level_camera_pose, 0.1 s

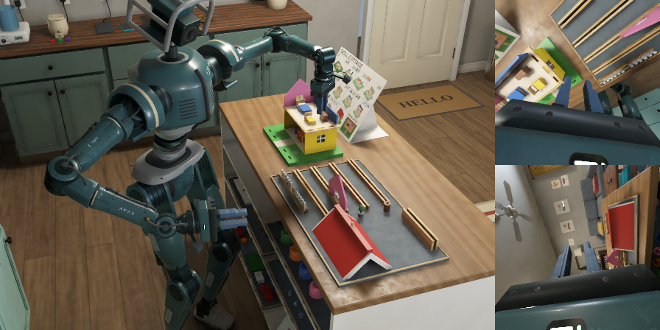R -36 938 1204, 99 1 15, -1 100 0, 24. L 254 949 1860, 0 100 0, -54 0 -84, 24. Base. Camera 1213, -1 54 84, 100 2 0
R491735551599501515499600500024 L563737715500600500446500416024 B500500500

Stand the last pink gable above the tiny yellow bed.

L566741702500600500433500426024
